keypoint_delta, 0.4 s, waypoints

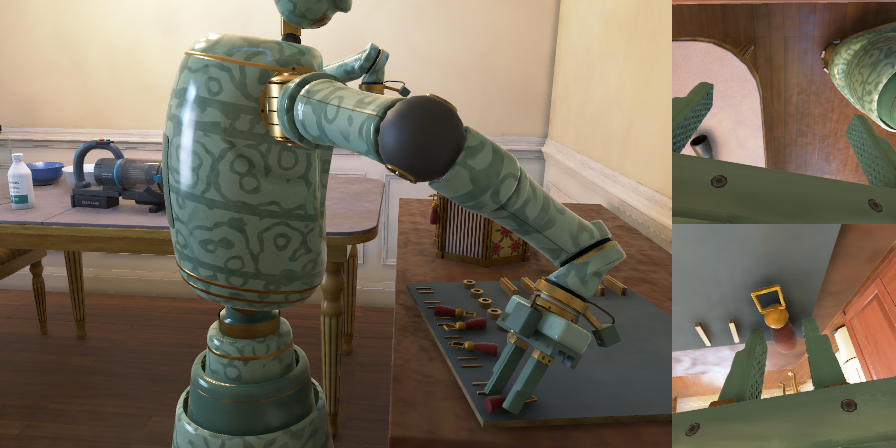R 218 406 699, -49 84 -21, 33 -4 -94, 31. L 94 194 1604, 1 100 0, -34 0 -94, 110. Base. Camera 435, 0 25 97, 100 -1 0

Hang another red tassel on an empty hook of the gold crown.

R500499501506500479492502520 L500500500 B500500500
